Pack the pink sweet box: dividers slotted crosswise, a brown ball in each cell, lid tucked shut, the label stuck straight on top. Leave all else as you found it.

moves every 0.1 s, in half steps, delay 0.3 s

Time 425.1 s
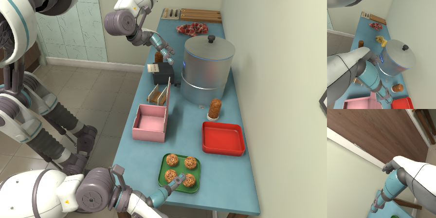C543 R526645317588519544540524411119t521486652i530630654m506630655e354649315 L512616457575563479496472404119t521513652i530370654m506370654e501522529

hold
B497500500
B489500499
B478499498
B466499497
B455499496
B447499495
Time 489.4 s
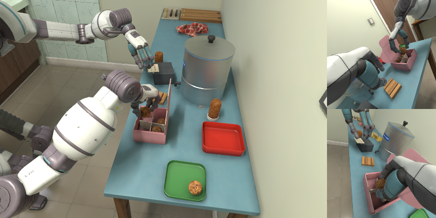C543 R486657423492599513572497569039t521529653i530587654m506589654e401655327 L482644481526593473436537567026t521465653i530419654m506419654e381656586

hold
R500500500
R500512500
R500538500
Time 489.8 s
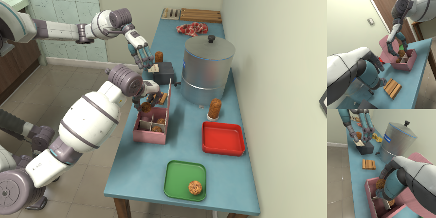C543 R486657427491599514573497568039t521529653i530587654m506589654e402655328 L482644481526593473436537567026t521465653i530419654m506419654e381656586

R500552498
R500548498
R500536500
R498534500
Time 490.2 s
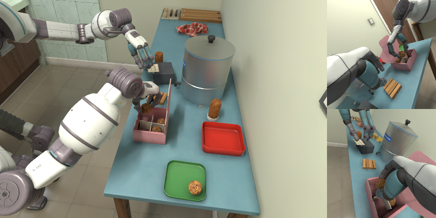C543 R486661427491599514573497569039t521529653i530587654m506589654e401657328 L482644481526593473436537567026t521465653i530419654m506419654e381656586

R500524500t500502500i500499500m500498500
R500512500t499500500i500499500m500499500
R500502500t500499500i500501500m500501500
R500502500
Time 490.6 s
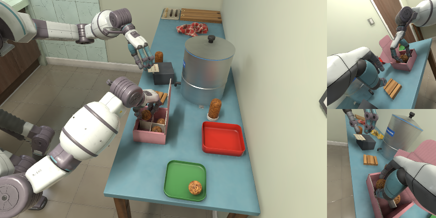C543 R486670427491599514573497569039t521529653i530587654m506589654e398662328 L482644481526593473436537567026t521465653i530419654m506419654e381656586

Rt500499500i500502500m500502500
Ri500502500m500502500
Rt500499500m500503500
Rt500499500
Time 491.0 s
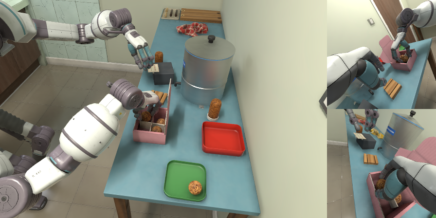C543 R486671427492599514573496569041t521527653i530588654m506589654e398662328 L482644481526593473436537567026t521465653i530419654m506419654e381656586

Rt500498500m500502501
hold
hold
R500474500m500502501
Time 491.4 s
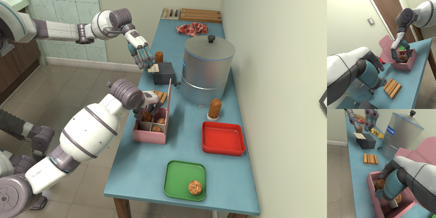C543 R486671427491599514573497569043t521527653i530590654m506591654e398662328 L482644481526593473436537567026t521465653i530419654m506419654e381656586

R499446496t501498500m500503501
R499438471497496495500i500501500m500501500
R496452443493490489500t500499500i500502500
R495476417492486485500m500499499
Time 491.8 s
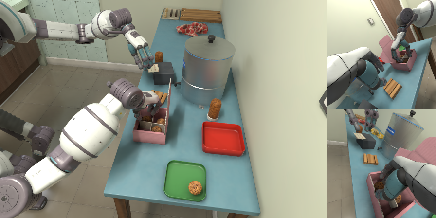C543 R486667427492599514573496568045t521525653i530590654m506592655e399659328 L482644481526593473436537567026t521465653i530419654m506419654e381656586

R495496400490484484500
R494508394490482484500e450488432
R492508397490482484500
R496508396490482484500
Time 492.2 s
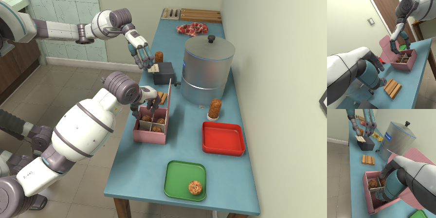C543 R486659416498600510568494573047t522524653i530591654m506593655e397656321 L482644481526593473436537567026t521465653i530419654m506419654e381656586

R502508396489482482500
R515508397489482482500
R527510402487482483500
R543510411490482484500
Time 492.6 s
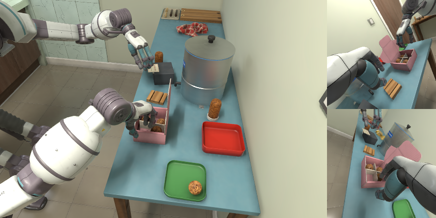C543 R485661391511599502555492583047t521524653i530592654m506592654e383653305 L482644481526593473436537567026t521465653i530419654m506419654e381656586

R559508417490484484500
R570508428490484486500
R579508437490486486500e529484517
R585508445490488486500e539482525
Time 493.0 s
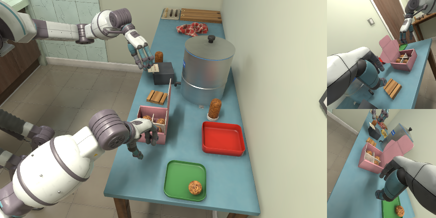C543 R493663370524597497543492590047t521524653i530592654m506592654e379652301 L482644481526593473436537567026t521465653i530419654m506419654e381656586

R590508450491490488500e548482533
R592508458493490489500e554482542
R591506462493490489500e555478546
R573504471493494489500e547478538
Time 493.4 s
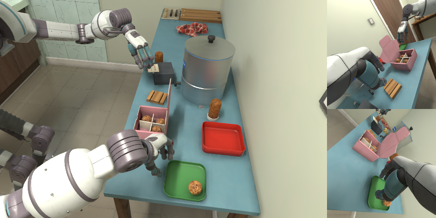C543 R508664358533594494534494594047t521524653i530592654m506592654e384649304 L482644481526593473436537567026t521465653i530419654m506419654e381656586

R551502481494496493500
R526500489497498495500
hold
hold
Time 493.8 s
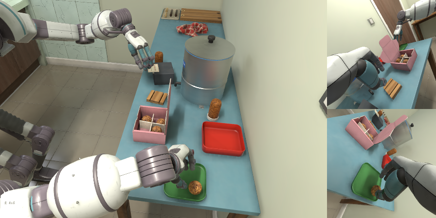C543 R528666349540591493526496596047t521524653i530592654m506592654e397644315 L482644481526593473436537567026t521465653i530419654m506419654e381656586

hold
R504526501
R508548500
R510554498
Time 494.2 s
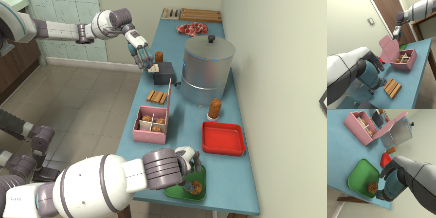C543 R530665348542590492525496597047t521524653i530592654m506592654e398644315 L482644481526593473436537567026t521465653i530419654m506419654e381656586

R510540498
R510534499
R510530499
R506518499
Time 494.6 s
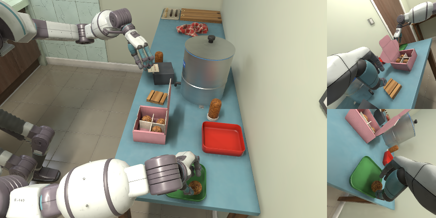C543 R532674347542590492525497597047t521524653i530592654m506592654e398647317 L482644481526593473436537567026t521465653i530419654m506419654e381656586

R502506500
hold
Rt500502500i500499500m500499500
Rt500505500i500496500m500496500
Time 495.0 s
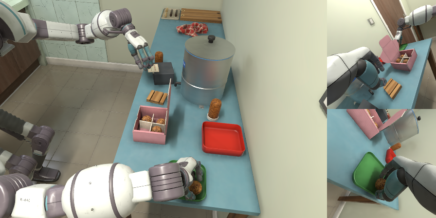C543 R533679347542590492525497597048t521524653i530592654m506592654e399649319 L482644481526593473436537567026t521465653i530419654m506419654e381656586

hold
Rt500504500i500496500m500496500
Rt500499500i500501500m500496500
Rm500496500
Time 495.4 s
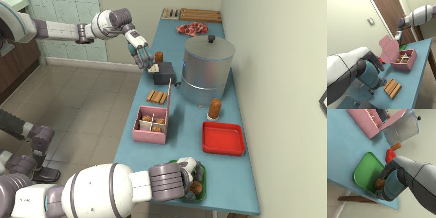C543 R533679347542590492525497597045t521525653i530591654m506591654e399649319 L482644481526593473436537567026t521465653i530419654m506419654e381656586

Rt500501500i500499500m500501500
Rt501506499i500497500m500501500
Rt501507499
Rm500499500
Ri500497500m500498500
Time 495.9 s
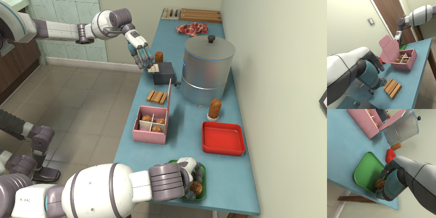C543 R533679347542590492525497597043t521525653i530590654m506587654e399649319 L482644481526593473436537567026t521465653i530419654m506419654e381656586

hold
Ri500496499
R500498500t500504500m500498499
R500482500t500503500i500497499
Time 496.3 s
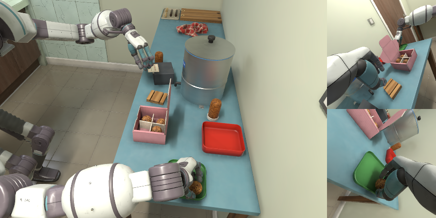C543 R533679347542590492525497597040t522528653i530589655m506588655e399649319 L482644481526593473436537567026t521465653i530419654m506419654e381656586

R496460501i500498500
R481440507500502502500m500499500
R461436516501504504500e481484468
R435450527504506507500e461498454
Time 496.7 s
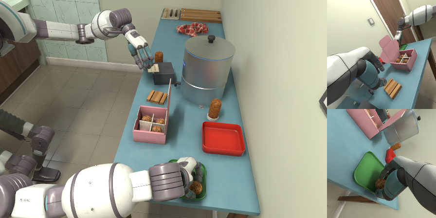C543 R533678347542590492525497597040t521527653i530588654m506587654e399648319 L482644481526593473436537567026t521465653i530419654m506419654e381656586

R412470535504508509500
R401484542505510511500t500505499i500497499
R403484548507510511500m500498499
R406482553507512513500i500496499
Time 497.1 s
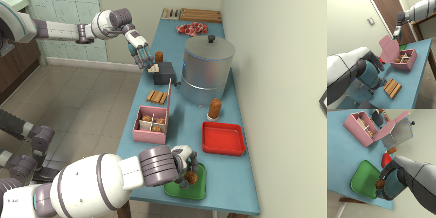C543 R525666351540591492528496596040t521527653i530589655m506587655e395646312 L482644481526593473436537567026t521465653i530419654m506419654e381656586

R412478558508514515500
R420476568508514516500t500505499m500498500e479496483
R429478578509516518500
R447480592509516518500
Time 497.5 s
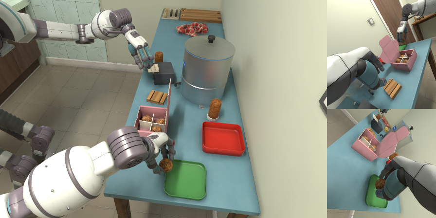C543 R502661362531595492538495592039t521528653i530588654m506587654e381650302 L482644481526593473436537567026t521465653i530419654m506419654e381656586

R464486602509518520500
R480492606509516518500
R488496608508516516500
R493500609508514515500
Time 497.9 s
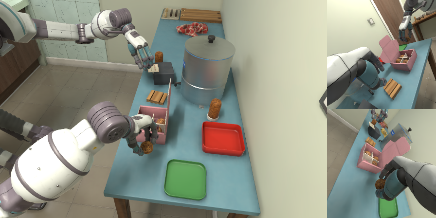C543 R489657377520598494548495588039t521528653i530588654m506587655e381649302 L481644481526593473436537567026t521465653i530419654m506419654e381656586

R496504604507512513500e546508552
R497508585506510509500e536506543
R497506563504508507500
R500502531503504503500
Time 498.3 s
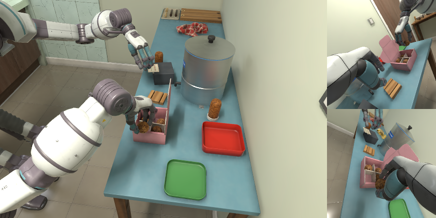C543 R485656400507600498559497581039t521528653i530588654m506587655e391651312 L482644481526593473436537567026t521465653i530419654m506419654e381656586

R499500511
hold
hold
R500522500
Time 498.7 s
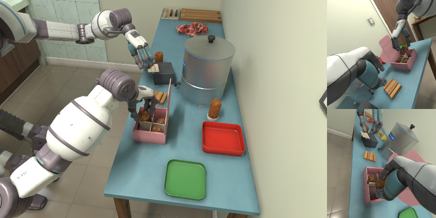C543 R484657414502600501563498577039t521528653i530588654m506587655e397652319 L482644481526593473436537567026t521465653i530419654m506419654e381656586

R500540502
R500546500
R500538500
R500532500
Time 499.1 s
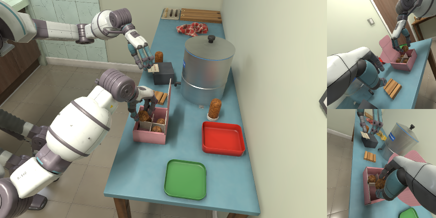C543 R484660414502600501563498578039t521528653i530588654m506587655e396654319 L482644481526593473436537567026t521465653i530419654m506419654e381656586

R500526500
R500524500
R500524500t500504500i500498500
Rt500501500i500499500m500499500
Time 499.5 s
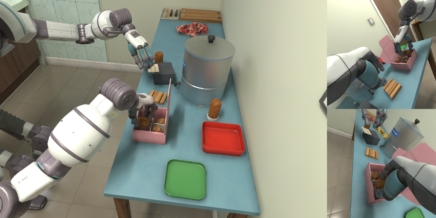C543 R484667414502600501563498578039t521528653i530588654m506587655e394657319 L482644481526593473436537567026t521465653i530419654m506419654e381656586

R500506500t500499500i500501500m500501500
hold
Rt500499500i500501500m500501500
Rt500499500i500501500m500501500
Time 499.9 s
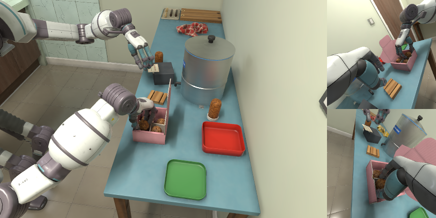C543 R484672414502600501563498578040t521527653i530588655m506587655e393659319 L482644481526593473436537567026t521465653i530419654m506419654e381656586

Rt500498500i500502500m500502500
Rt501498500
Rm500502500
Rt501498500m500501500
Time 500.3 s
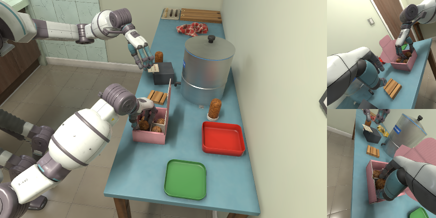C543 R484672414502600501563498578042t521526653i530590654m506588655e393659319 L482644481526593473436537567026t521465653i530419654m506419654e381656586

Rt501498500i500499500
hold
Rt501498500
hold
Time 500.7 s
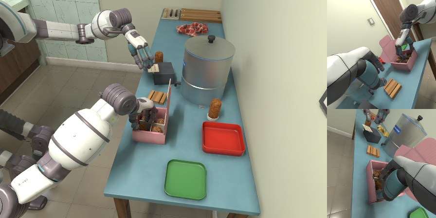C543 R484672414502600501563498578045t521525653i530591654m506590655e393659319 L482644481526593473436537567026t521465653i530419654m506419654e381656586

hold
R500468500m500501500
R500436500t500501500i500499500m500498500
R502412501501510496500t500505500i500495500m500494500
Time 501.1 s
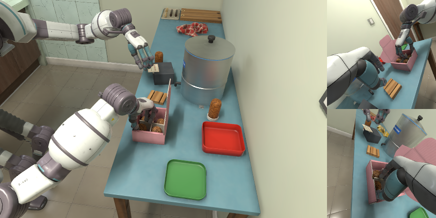C543 R484672414502600501563498578045t522525653i530590654m506590655e393659319 L482644481526593473436537567026t521465653i530419654m506419654e381656586

R505410505502522493500t499509500i500492500m500491500
R506414507504530491500t499511500i500494500m500495500e516466496
R508424506505534488500t500504500i500495500m500495500
R508428506505536488500t500503500i500496500
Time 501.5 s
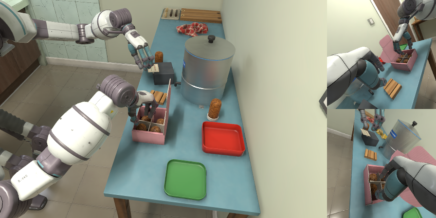C543 R485661414503600502565497576043t522525653i530589654m506588655e396655319 L482644481526593473436537567026t521465653i530419654m506419654e381656586

R508432508505536488500t500499500i500499500m500499500
R508432508505536488500t500504499i500498499m500499499
R510436508503536489500t500502500i500499500m500499500
R517438508503536489500t500501500m500499500
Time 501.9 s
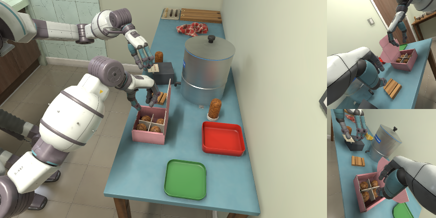C543 R486644416511599503581489558027t521533653i530582655m506581655e399649320 L482644481526593473436537567026t521465653i530419654m506419654e381656586

R523444509503538489500t500502500i500498500m500499500
R533448506505538488500t500501500i500499500
R541454506503536487500t500502500i500499500
R551462506503536487500t500500501i500501500
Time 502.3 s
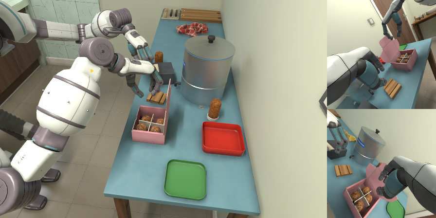C543 R489630417520598503592480534024t521536653i530580654m506580654e404644324 L482644481526593473436537567026t521465653i530419654m506419654e381656586

R557470504503536489500e531474542
R552478503504530491500t500499500m500501500e525476535
R542484504502522491500
R525494500
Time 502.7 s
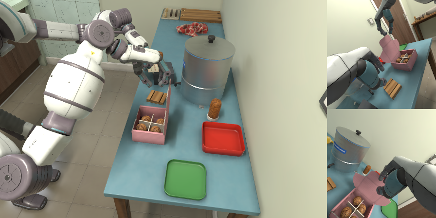C543 R498619418529596500596471507022t522537653i530579654m506579654e411639332 L482644481526593473436537567026t521465653i530419654m506419654e381656586

hold
hold
hold
R502516501500502500500
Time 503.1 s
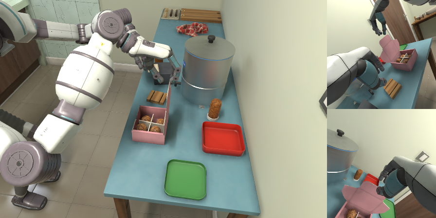C543 R507616419534594497594466490023t521536653i530580654m506580654e415635338 L482644481526593473436537567026t521465653i530419654m506419654e381656586

R506532500500504500500
R506542500
R502538500
R500534500
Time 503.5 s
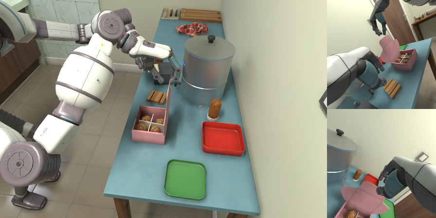C543 R508618419534594497593466489023t521536653i530580654m506580654e415637338 L482644481526593473436537567026t521465653i530419654m506419654e381656586

R500530498
R500518500
hold
hold
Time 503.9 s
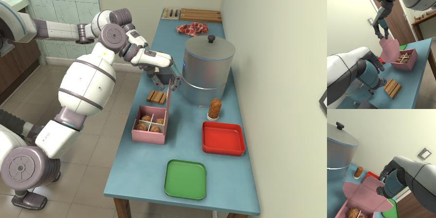C543 R508625418534594496593466489023t521536653i530580654m506580654e414641338 L482644481526593473436537567026t521465653i530419654m506419654e381656586

Rt500501500m500499500
Rt500505500i500496500m500495500
hold
Rm500495500
Rt500504500i500496500m500495500
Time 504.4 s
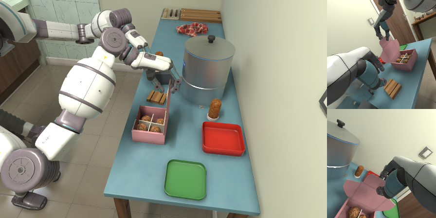C543 R508627419534594496593466489023t521536653i530580654m506580654e413642337 L482644481526593473436537567026t521465653i530419654m506419654e381656586

Rt500504500i500496500m500495500
Ri500496500m500495500
Rt500504500i500496500m500495500
Rt500504500i500496500m500495500
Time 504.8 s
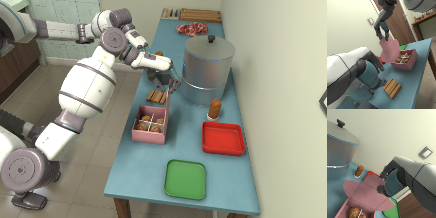C543 R508627418534594496593466489012t522542653i530575654m506573654e413642337 L482644481526593473436537567026t521465653i530419654m506419654e381656586

Rt500504500i500496500m500495500
Rt500502500i500495500m500499500
R500502500t500499500i500495500m500500499
Rt500504499i500499500m500497499
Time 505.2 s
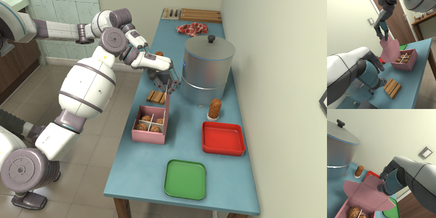C543 R508627418534594496593466489003t522546653i530570654m506568655e413642337 L482644481526593473436537567026t521465653i530419654m506419654e381656586

Rt501511497i500496498m500495498
Rt501517494i499492496m500493497
Rt502518494i499490496m501493497
Rm501492497
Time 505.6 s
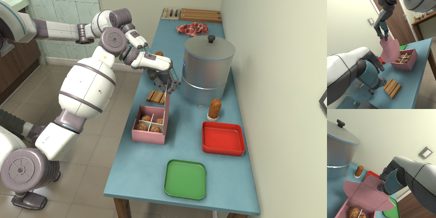C543 R508627419534594496593466489001t522546653i530567655m506568655e413642337 L482644481526593473436537567026t521465653i530419654m506419654e381656586

Ri500490496
hold
hold
R494500501498500490500
R488502501496500478500e484514477
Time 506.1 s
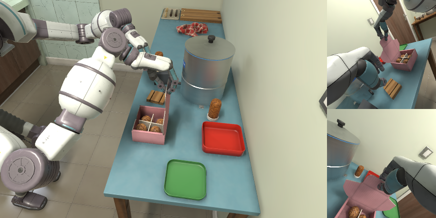C543 R508627419534594496593466489000t522548653i530567654m506567655e413642337 L482644481526593473436537567026t521465653i530419654m506419654e381656586

R484506500496500470500
R484508500497500466500
R484510502496500462500
R486512502496502462500
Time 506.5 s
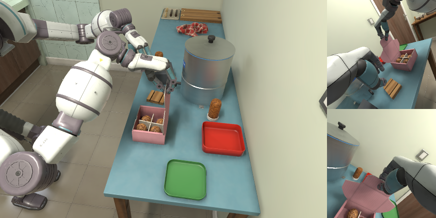C543 R507627419543590495590457490000t522548653i530567654m506567655e411644335 L482644481526593473436537567026t521465653i530419654m506419654e381656586

R488518501496500462500e465540476
R488522501494500462500e465538476
R490528501494500462500e464542480
R492534500496500462500e462548487
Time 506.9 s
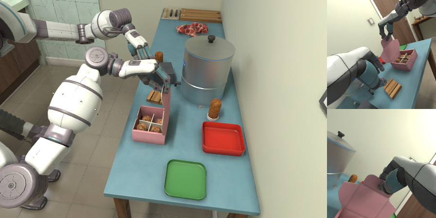C543 R504628419565575492575434490000t522548653i530567654m506567655e405652330 L482644481526593473436537567026t521465653i530419654m506419654e381656586

R494542500496500462500e460552490
R498548500494500462500e461552493
R500552500494500462500e462550497
R502552500494500462500e465548501
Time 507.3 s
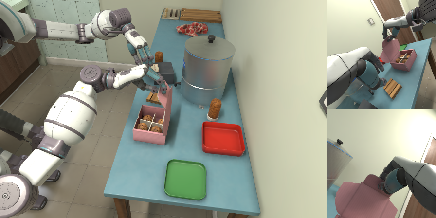C543 R502631419584554490553416493000t522550653i530569655m506568656e398660326 L481644481526593473436537567026t521465653i530419654m506419654e381656586

R504552499495500464500e468544506
R508552498495500466500e476538510
R508546498497500472500e484528510
R510544498499500480500e490520511
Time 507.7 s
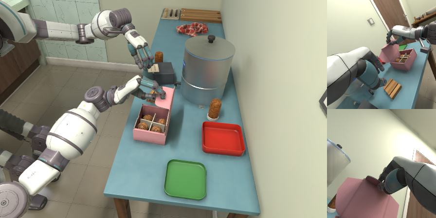C543 R502639419596525489525403497000t522548653i530567654m506568655e389672325 L481644481526593473436537567026t521465653i530419654m506419654e381656586

R510534499499500490500
R506522500500500500500
R502508500503500512500
R500496500504500522500
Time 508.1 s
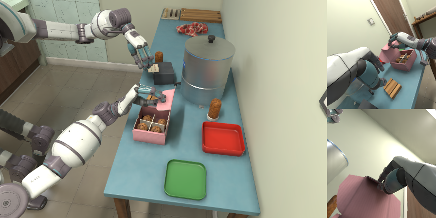C543 R503644419599507488507400499001t522548653i530570655m506571657e387676327 L481644481526593473436537567026t521465653i530419654m506419654e381656586

R500484500505500530500
R500474500505500534500e512478491
R500470500505498536500e518470491
R500470500505498534500e521468495
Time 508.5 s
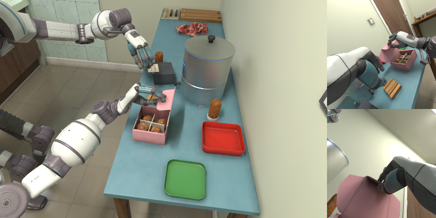C543 R502642419598517488517401498000t522549653i530569655m506570656e387675327 L481644481526593473436537567026t521465653i530419654m506419654e381656586

R502476500504500526500e520474499
R502482500503500518500t501512496i500492497m500494497
R502492500501500510500t500504499i500497499m500498499
Rt500499500i500501500m500501500
